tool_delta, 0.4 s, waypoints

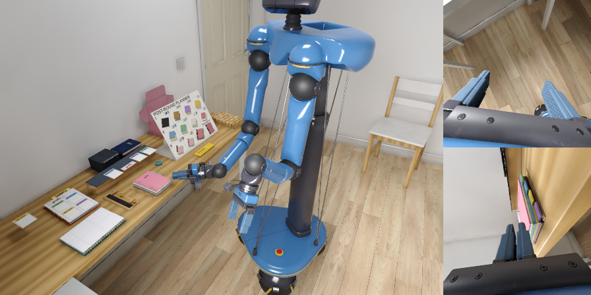R -266 866 1199, -100 9 0, 9 99 9, 8. L 28 777 778, -30 89 -35, -37 23 90, 94. Base. Camera 919, -2 51 86, 100 4 0

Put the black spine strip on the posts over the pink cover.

R514449474501500501501 L500500500 B500500500
